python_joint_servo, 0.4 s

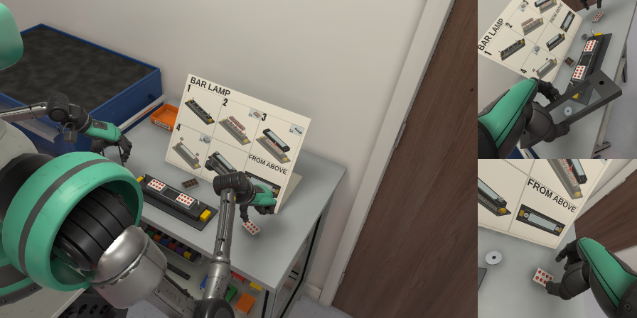R joints 8 33 -21 107 7 -75 47, 477 -259 65, 0 0 -100, 94 -33 0, 27, tips 15 18 124, 15 76 125, 6 44 74, -10 40 66, -21 39 60. L joints 6 57 -26 124 50 -57 4, 389 178 110, 0 0 -100, -78 63 -1, 47, tips 16 -16 124, 23 -78 125, 7 -78 125, -10 -43 56, -22 -42 51. Torso joints 403. Base. Camera -199 -571 939, 65 36 -67, 52 -85 5
right.servo_j([0.146, 0.574, -0.363, 1.873, 0.122, -1.308, 0.828])
right.gripper.move(0.027)
right.move_thumb(0.015, 0.018, 0.124)
right.move_index(0.015, 0.076, 0.125)
right.move_middle(0.006, 0.044, 0.074)
right.move_ring(-0.010, 0.040, 0.066)
right.move_little(-0.021, 0.039, 0.060)
left.servo_j([0.108, 0.989, -0.458, 2.160, 0.874, -0.991, 0.061])
left.gripper.move(0.047)
left.move_thumb(0.016, -0.016, 0.124)
left.move_index(0.023, -0.078, 0.125)
left.move_middle(0.007, -0.078, 0.125)
left.move_ring(-0.010, -0.043, 0.056)
left.move_little(-0.022, -0.042, 0.051)
torso.move(0.403)
base.move(0.000, 0.000, 0.000)

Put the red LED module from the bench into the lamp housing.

right.servo_j([0.107, 0.567, -0.374, 1.847, 0.089, -1.252, 0.847])
right.move_index(0.015, 0.075, 0.125)
right.move_ring(-0.010, 0.041, 0.066)
left.servo_j([0.108, 0.989, -0.457, 2.161, 0.875, -0.992, 0.062])
left.gripper.move(0.033)
left.move_thumb(0.019, -0.058, 0.110)
left.move_index(0.021, -0.055, 0.120)
left.move_middle(0.006, -0.057, 0.119)
left.move_little(-0.022, -0.041, 0.051)
